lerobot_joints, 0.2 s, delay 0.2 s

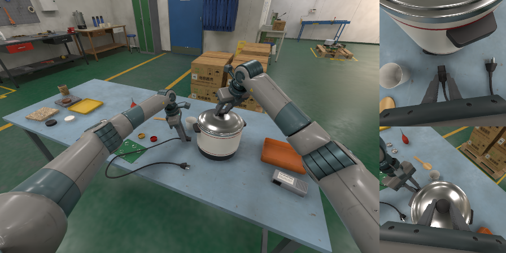R joints 74 4 -51 70 -130 88 15, 807 64 228, 40 29 -87, 58 -81 0, 42. L joints 68 27 -59 54 -104 85 -57, 788 245 39, 6 -29 -96, -98 -22 1, 24. Torso joints 701. Camera 143 26 640, 76 22 -61, 28 -96 0
{"right_j1.pos": 74.0, "right_j2.pos": 3.5, "right_j3.pos": -51.0, "right_j4.pos": 69.9, "right_j5.pos": -129.8, "right_j6.pos": 88.5, "right_j7.pos": 15.2, "right_grip.pos": 32, "left_j1.pos": 67.8, "left_j2.pos": 27.0, "left_j3.pos": -58.9, "left_j4.pos": 54.1, "left_j5.pos": -103.6, "left_j6.pos": 84.7, "left_j7.pos": -56.7, "left_grip.pos": 19, "t1.pos": 701.4}

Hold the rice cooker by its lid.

{"right_j1.pos": 74.4, "right_j2.pos": 4.6, "right_j3.pos": -50.2, "right_j4.pos": 67.3, "right_j5.pos": -123.2, "right_j6.pos": 86.2, "right_j7.pos": 0.9, "right_grip.pos": 24, "left_j1.pos": 67.7, "left_j2.pos": 27.1, "left_j3.pos": -58.9, "left_j4.pos": 54.3, "left_j5.pos": -103.6, "left_j6.pos": 84.7, "left_j7.pos": -56.7, "left_grip.pos": 0, "t1.pos": 701.8}
